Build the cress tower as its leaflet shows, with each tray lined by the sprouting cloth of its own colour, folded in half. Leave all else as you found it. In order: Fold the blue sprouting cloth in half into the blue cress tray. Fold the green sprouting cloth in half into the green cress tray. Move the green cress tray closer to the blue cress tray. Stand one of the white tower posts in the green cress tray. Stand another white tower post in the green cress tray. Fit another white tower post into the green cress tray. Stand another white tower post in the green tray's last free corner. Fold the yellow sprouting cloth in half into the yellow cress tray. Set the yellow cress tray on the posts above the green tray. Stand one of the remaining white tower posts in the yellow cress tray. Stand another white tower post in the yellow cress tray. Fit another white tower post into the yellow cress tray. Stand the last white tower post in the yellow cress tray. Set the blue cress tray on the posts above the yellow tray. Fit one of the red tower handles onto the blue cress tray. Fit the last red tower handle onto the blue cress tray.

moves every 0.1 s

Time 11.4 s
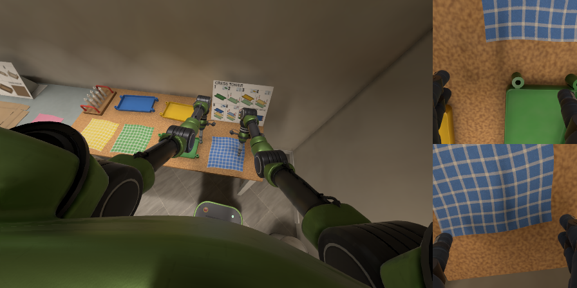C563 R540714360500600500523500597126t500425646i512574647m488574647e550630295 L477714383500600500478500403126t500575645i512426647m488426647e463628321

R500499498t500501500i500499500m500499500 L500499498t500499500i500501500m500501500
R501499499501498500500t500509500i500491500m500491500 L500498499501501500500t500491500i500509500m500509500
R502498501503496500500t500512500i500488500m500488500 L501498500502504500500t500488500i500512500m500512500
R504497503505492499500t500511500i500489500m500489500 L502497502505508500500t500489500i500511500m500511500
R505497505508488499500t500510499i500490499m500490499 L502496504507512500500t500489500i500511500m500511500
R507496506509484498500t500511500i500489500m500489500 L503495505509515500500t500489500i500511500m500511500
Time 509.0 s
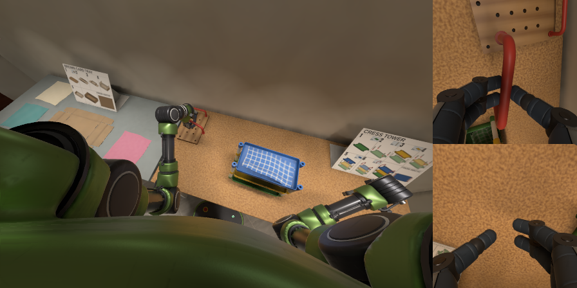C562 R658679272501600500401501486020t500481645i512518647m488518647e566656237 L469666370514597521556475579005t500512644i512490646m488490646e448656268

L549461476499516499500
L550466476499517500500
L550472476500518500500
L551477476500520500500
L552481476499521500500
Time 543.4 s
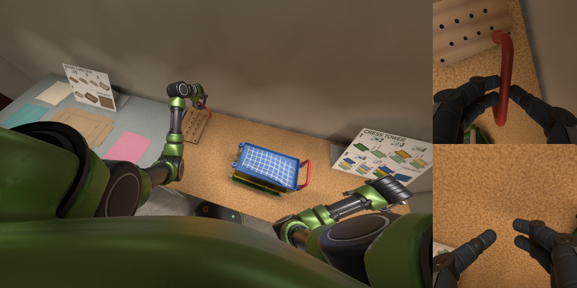C563 R658679272500600500401501486020t500481645i512518647m488518647e566656237 L481664400520596521568471567008t500512645i512487646m488487647e451648297

L521477451500516500500
L521479452500516500500
L521480454500517500500
L521481455499520500500
L521482456499522500500
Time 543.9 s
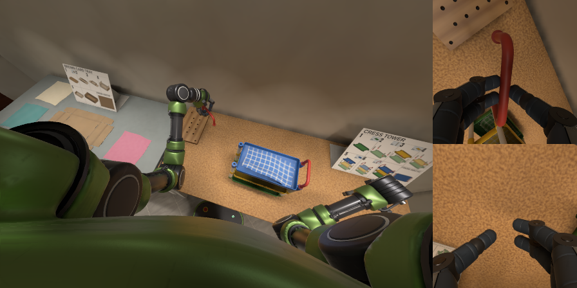C562 R658679272500600500401501486020t500481645i512518647m488518647e566656237 L489656381524596516582471549008t500512645i512487646m488487647e451651290

L521482456499524500500
L522482455499524500500
L522483454499525500500
L523484454499525501500
L523486454499525501500
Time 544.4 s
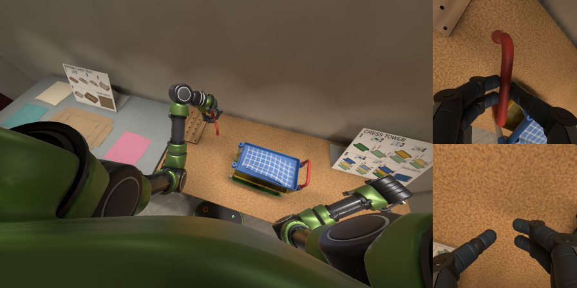C563 R658679272500600500401501486020t500481645i512518647m488518647e566656237 L498649362527596507594472519008t500512645i512487646m488487647e453652287

L524488456499525500500
L524491458499524500500
L524493460500524500500
L524496461500521500500
L525498462499517500500
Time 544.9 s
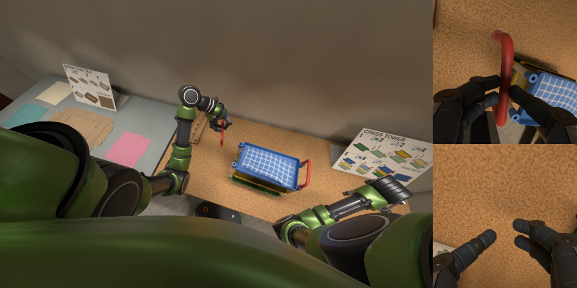C563 R658680272500600500401501486020t500481645i512518647m488518647e566656237 L508646346527596499596473488008t500512645i512487646m488487647e456652286

L526500463499514500500t500488495i500511495m500512495
L527501464499512500500
L526502466500511500500
L525502468500511500500
L523502472500511500500
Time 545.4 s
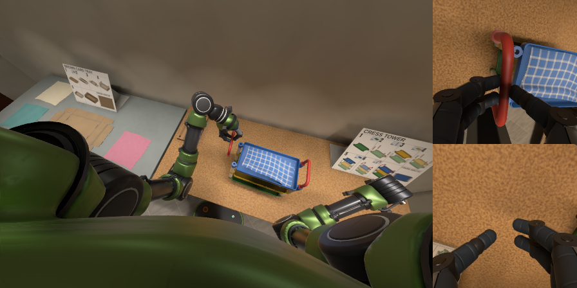C562 R658680272500600500401501486020t500481645i512518647m488518647e566656237 L518647333526597494593474473008t500512645i512487646m488488647e458653282

L521503475500510499500
L517504481499507499500
L513505485
L509505489500502500500
L506505492500501500500
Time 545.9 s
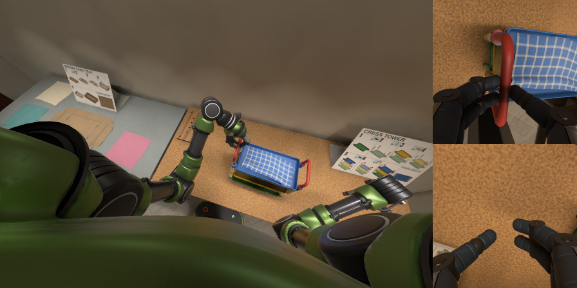C562 R658680272500600500401500486020t500481645i512518647m488518647e566656237 L525649325525596492590474465008t500512645i512487646m488488647e460653279

L504504494
L502503496
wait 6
L498500500
hold
hold
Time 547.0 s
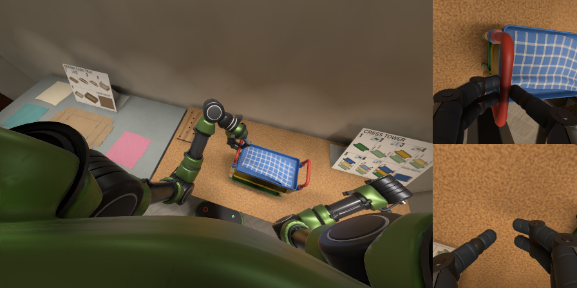C562 R658680272500600500401500486020t500481645i512518647m488518647e566656237 L526650324525596491590473464008t500512645i512487646m488488647e460654278

hold
L499500499
L499501499
L499502499
L499503499499500500500
L499503499
L498503499499501499500
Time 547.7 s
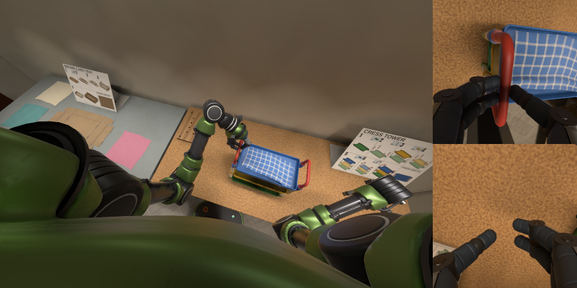C562 R658680272500600500401500486020t500481645i512518647m488518647e566656237 L527651324525596491590473465008t500512645i512487646m488488647e459654278

L498503499
L498504499
L499504499500500500500
L499504499
L499503499
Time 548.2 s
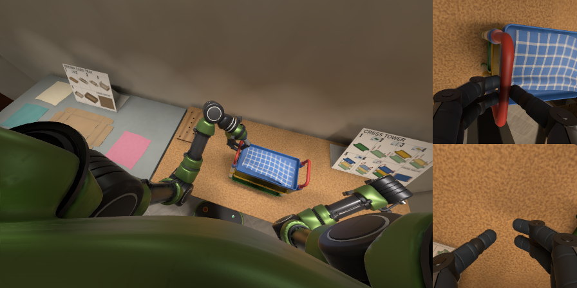C562 R658680272500600500401500486020t500481645i512518647m488518647e566656237 L527652324526596490589473464008t500512645i512487646m488488647e459654277

L498503499
L498503499
hold
hold
L499500499
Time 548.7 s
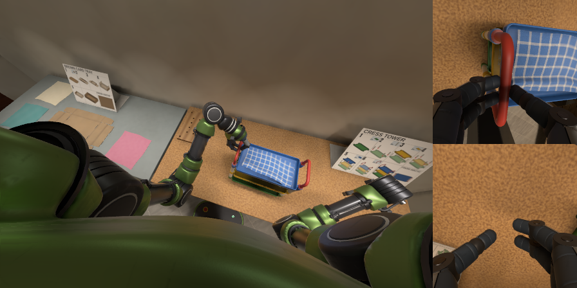C562 R658680272500600500401500486020t500481645i512518647m488518647e566656237 L526654324525596490589473464008t500512645i512487646m488488647e458654276

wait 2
L499501499
L499502499
L498503499
L498503499
L498503500
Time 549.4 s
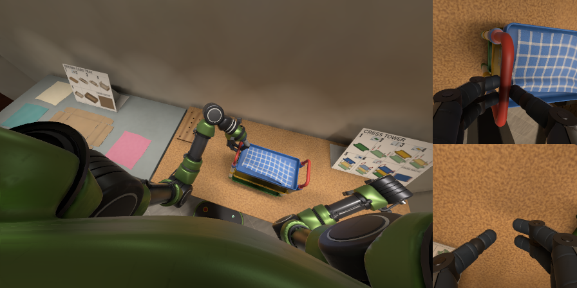C562 R658680272500600500401500486020t500481645i512518647m488518647e566656237 L526655324525596490589473464008t500512645i512487646m488488647e458654276

L499503500
L499503500
L499503499
hold
L498503499
